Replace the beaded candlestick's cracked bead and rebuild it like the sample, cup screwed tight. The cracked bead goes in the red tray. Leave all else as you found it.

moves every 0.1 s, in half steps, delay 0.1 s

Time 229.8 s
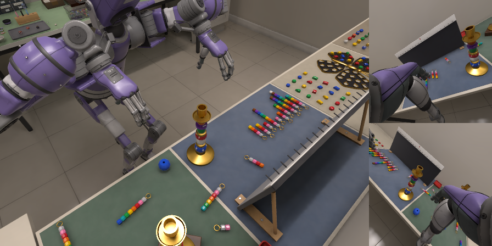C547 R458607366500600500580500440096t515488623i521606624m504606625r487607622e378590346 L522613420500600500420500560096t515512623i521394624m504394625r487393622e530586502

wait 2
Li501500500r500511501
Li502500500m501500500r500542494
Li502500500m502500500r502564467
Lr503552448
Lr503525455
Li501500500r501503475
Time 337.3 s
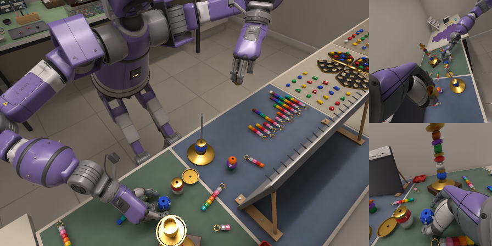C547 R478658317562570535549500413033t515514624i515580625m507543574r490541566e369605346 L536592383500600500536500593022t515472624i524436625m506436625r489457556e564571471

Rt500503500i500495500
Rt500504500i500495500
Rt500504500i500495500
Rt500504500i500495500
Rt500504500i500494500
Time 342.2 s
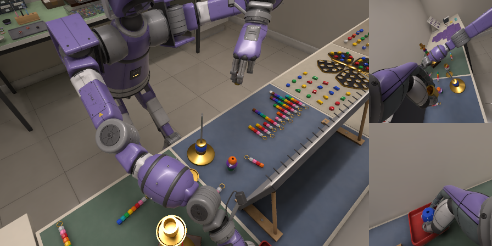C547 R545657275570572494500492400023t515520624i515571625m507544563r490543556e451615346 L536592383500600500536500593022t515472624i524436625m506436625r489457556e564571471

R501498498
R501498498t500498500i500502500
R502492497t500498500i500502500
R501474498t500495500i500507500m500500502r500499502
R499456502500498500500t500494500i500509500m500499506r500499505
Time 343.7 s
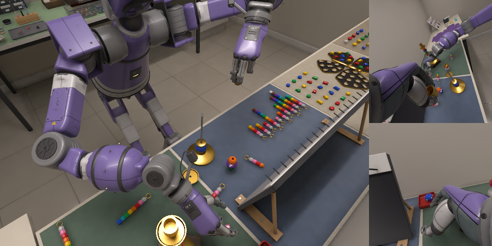C547 R520646306567572519532494406036t515512625i515582626m507544574r490540566e404616336 L536592383500600500536500593022t515472624i524436625m506436625r489457556e564571471

R435488579506462502500
R437482573504460501500
R441476563504460501500
R444480553506462502500
R444492539506464502500
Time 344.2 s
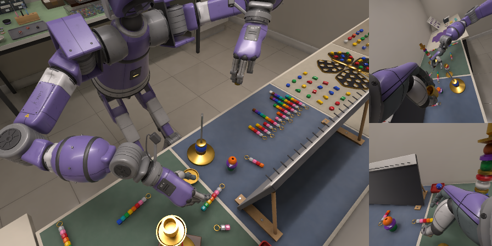C547 R503642326555572542562498421036t515512625i515582626m507544574r490540566e386607338 L536592383500600500536500593022t515472624i524436625m506436625r489457556e564571471

R443506520504468501500
R440532493503480500500
R439552472
R449552468
R469538475501498498500
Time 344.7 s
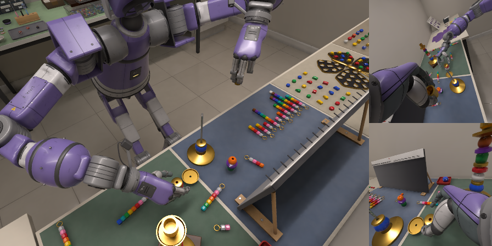C547 R488648326546571553575500434036t515512625i515582626m507544574r490540566e376606342 L536592383500600500536500593022t515472624i524436625m506436625r489457556e564571471

R486522485
hold
R500502500
hold
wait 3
R510514510t500505500i500496500
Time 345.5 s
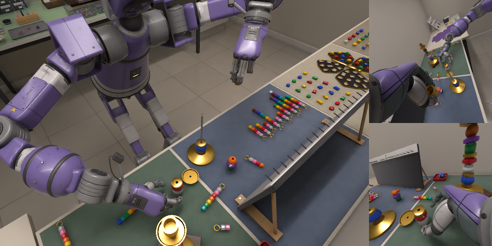C547 R485652324546571553576500434036t515512625i515582626m507544574r490540566e376608342 L536592383500600500536500593022t515472624i524436625m506436625r489457556e564571471

R519528521
R521532525i500495500e514508495
R519528521t500504500i500495500
R512516511t500504500i500494500
Rt500504500i500494500
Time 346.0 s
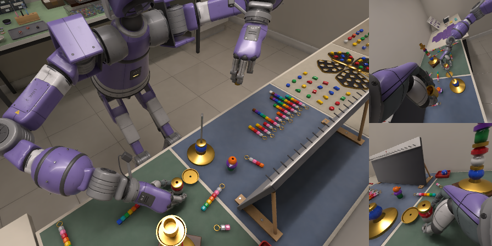C547 R489659329546571554576500435027t515517625i515576626m507544574r490540566e379610341 L536592383500600500536500593022t515472624i524436625m506436625r489457556e564571471

R500500500t500504500i500494500
Rt500504500i500493500
Rt500505500i500493500
Rt500505500i500493500
Rt500503499i500496499
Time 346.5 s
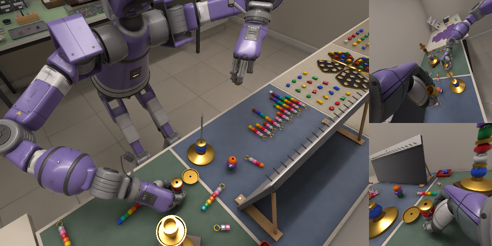C547 R489659329546571553576500434019t515522625i515568626m507544574r490540566e379610341 L536592383500600500536500593022t515472624i524436625m506436625r489457556e564571471

Rt500507498i501492497m500500499r500500499
Rt501511497i502488496m500500497r500500497
Rt501513497i502488496
Ri502489497m500500497r500500497
R500496500m500500497r500500497
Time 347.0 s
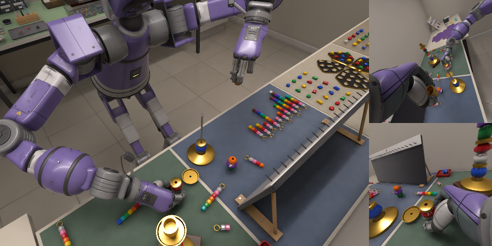C547 R489659329546571553576500434017t515523624i515566625m507544571r490540563e379610341 L536592383500600500536500593022t515472624i524436625m506436625r489457556e564571471

R500480500m500500497r500500497
R502456501
R506428509m500500497r500500497
R512410521
R520408534
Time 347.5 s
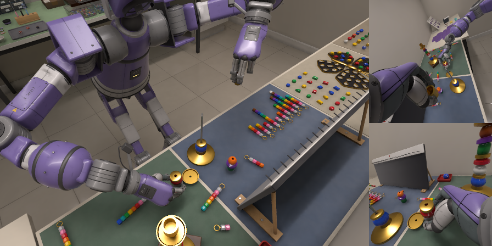C547 R490648330547571553575500434017t515523624i516566625m507544567r490540559e378607341 L536592383500600500536500593022t515472624i524436625m506436625r489457556e564571471

R527410545m500500497r500501498
R529408551
R529412551e523474485
R529412551t502512498m500501498r499501499
R529414551
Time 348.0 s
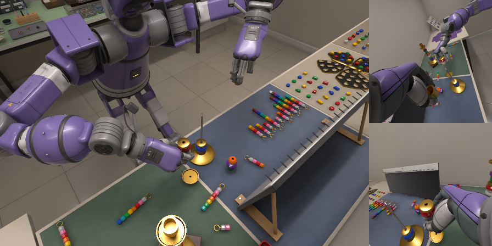C547 R497624342546571553575500434017t515523624i516566625m507544564r490541557e381600338 L536592383500600500536500593022t515472624i524436625m506436625r489457556e564571471

R529416551
R529420551
R531442555
R535470558
R530492550e545492489
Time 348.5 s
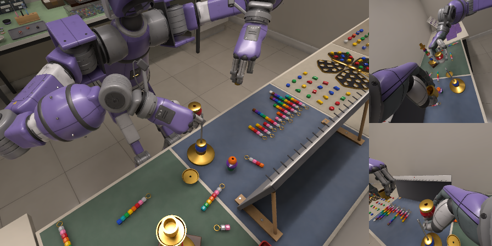C547 R506605358546571553575500434018t515523624i516566625m507545563r489542556e395595333 L536592383500600500536500593022t515472624i524436625m506436625r489457556e564571471

R523502539
R511504523
R504502508
hold
hold
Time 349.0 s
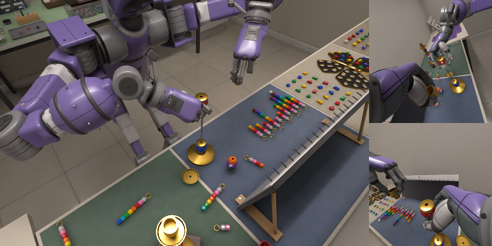C547 R509605364546571553576500434018t515523624i516566625m507545563r489542556e399595332 L536592383500600500536500593022t515472624i524436625m506436625r489457556e564571471

hold
hold
hold
R500504500
R501508498
